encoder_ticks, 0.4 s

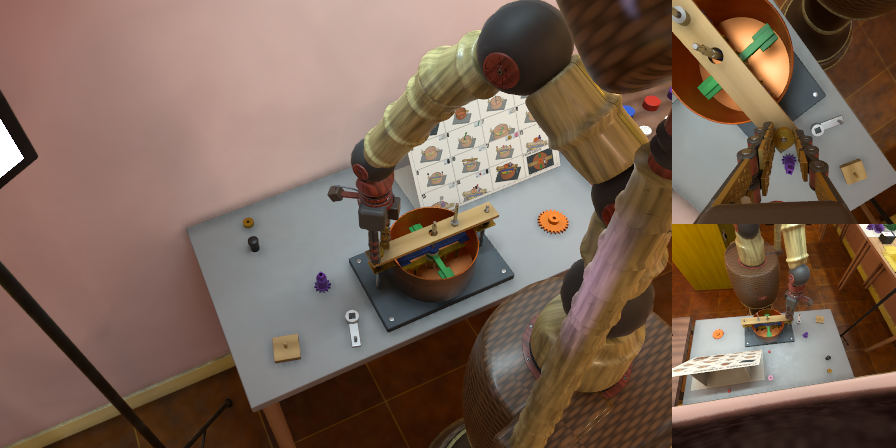R joints -13 5 40 107 0 29 152, 461 104 978, -1 0 -100, -66 75 0, 27. Torso joints 313. Camera -149 565 2067, 52 -31 -79, -59 -81 -7
1896,2101,2499,3261,2048,2381,3781,27,313

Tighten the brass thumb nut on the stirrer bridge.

1897,2101,2499,3260,2049,2384,3964,37,313
